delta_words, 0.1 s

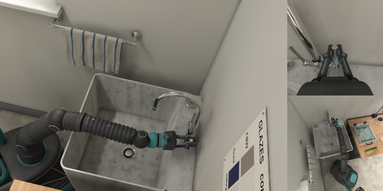R 345 1189 598, 100 5 2, 1 12 -99, 12. Camera 2163, 9 82 57, 99 -10 0

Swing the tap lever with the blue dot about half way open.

R left 16 down 3 away 4 tipnear 1 tipright 2 close 11
